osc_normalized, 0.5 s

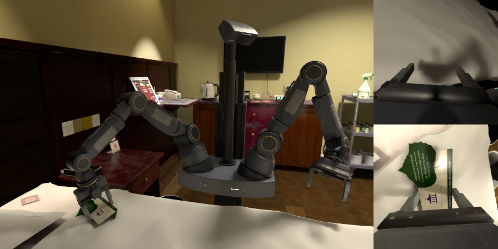R 471 -435 48, -24 13 -96, -85 46 27, 85. L 247 400 132, 72 -29 -63, -16 -95 26, 110. Base. Camera 1157 125 559, -94 -28 -21, -28 96 -1

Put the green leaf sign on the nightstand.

[-0.056, -0.048, 0.369, 0.000, 0.000, 0.000, -0.49, 0.000, 0.000, 0.000, 0.000, 0.000, 0.000, -1.00, 0.000, 0.000, 0.000]
